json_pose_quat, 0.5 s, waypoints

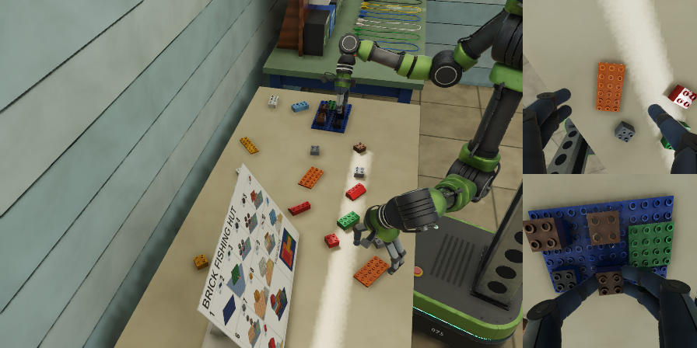R 608 -37 791, 1 -5 -100, 24 -97 5, 26, tips 0 -21 144, 12 21 146, -12 22 145. L 234 574 819, 0 0 -100, 97 -25 0, 97, tips 0 58 146, 12 -56 146, -12 -56 147. Base. Camera 88 1280 1724, 42 -61 -67, -84 -54 -4
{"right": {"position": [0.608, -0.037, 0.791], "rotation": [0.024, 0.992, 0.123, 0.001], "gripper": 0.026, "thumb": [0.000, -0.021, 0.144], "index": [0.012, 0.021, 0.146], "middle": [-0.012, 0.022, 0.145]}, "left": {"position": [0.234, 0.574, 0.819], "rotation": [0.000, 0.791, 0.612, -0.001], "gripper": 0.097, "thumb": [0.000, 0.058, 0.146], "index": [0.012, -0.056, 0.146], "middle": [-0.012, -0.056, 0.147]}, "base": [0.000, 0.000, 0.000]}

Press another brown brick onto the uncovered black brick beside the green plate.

{"right": {"position": [0.606, -0.038, 0.776], "rotation": [0.024, 0.992, 0.123, 0.000], "gripper": 0.011, "thumb": [0.000, -0.003, 0.138], "index": [0.012, 0.003, 0.139], "middle": [-0.012, 0.004, 0.139]}, "left": {"position": [0.234, 0.574, 0.820], "thumb": [0.000, 0.057, 0.146], "middle": [-0.012, -0.056, 0.146]}}
